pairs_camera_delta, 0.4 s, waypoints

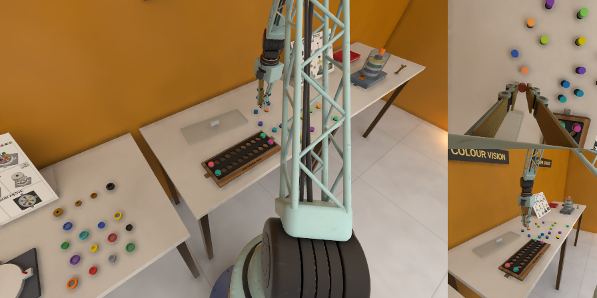R 214 -260 1153, 0 64 77, 58 63 -52, 23. Camera 1645, 0 -65 -76

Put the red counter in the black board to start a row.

position x=-87 y=+97 z=-84 rotation rx=-1.3 ry=-0.3 rz=+0.3 grip=-23
